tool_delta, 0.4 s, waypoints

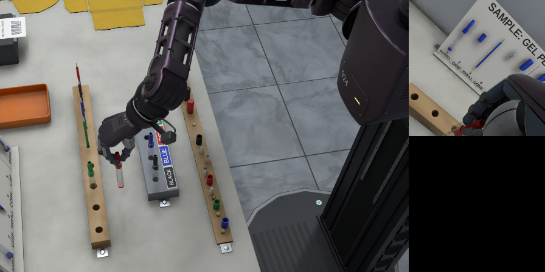R -116 977 677, -1 100 0, -98 -1 -22, 3, tips 13 30 105, 20 44 105, 5 46 106, -8 34 53, -18 34 47. Base. Camera 1146, 5 80 60, 100 -6 0

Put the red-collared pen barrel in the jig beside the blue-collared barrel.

R398462507501500501498t500504499i500499499m500497499r500500500l500499501 B500500500
